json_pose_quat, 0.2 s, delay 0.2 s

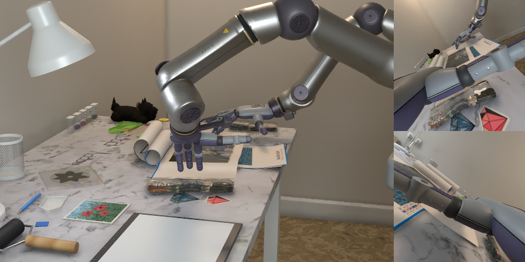R 640 167 725, 32 29 -90, 69 58 43, 100, tips 134 1 35, 29 117 136, 5 119 137, -21 151 116. L 381 582 780, -1 -13 -99, -77 63 -7, 106, tips 134 0 35, 28 -115 137, 6 -131 135, -18 -116 134. Camera -645 1591 1284, 69 -68 -26, -70 -71 0
{"right": {"position": [0.640, 0.167, 0.725], "rotation": [0.089, 0.409, 0.885, 0.204], "gripper": 0.100, "thumb": [0.134, 0.001, 0.035], "index": [0.029, 0.117, 0.136], "middle": [0.005, 0.119, 0.137], "ring": [-0.021, 0.151, 0.116]}, "left": {"position": [0.381, 0.582, 0.780], "rotation": [0.032, 0.424, -0.903, 0.055], "gripper": 0.106, "thumb": [0.134, 0.000, 0.035], "index": [0.028, -0.115, 0.137], "middle": [0.006, -0.131, 0.135], "ring": [-0.018, -0.116, 0.134]}}

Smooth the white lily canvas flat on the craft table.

{"right": {"position": [0.639, 0.166, 0.719], "rotation": [0.083, 0.410, 0.887, 0.194], "gripper": 0.098, "index": [0.028, 0.115, 0.137], "middle": [0.005, 0.115, 0.138]}, "left": {"position": [0.385, 0.579, 0.835], "rotation": [0.083, 0.419, -0.902, -0.061], "gripper": 0.105, "middle": [0.005, -0.131, 0.135], "ring": [-0.017, -0.116, 0.134]}}
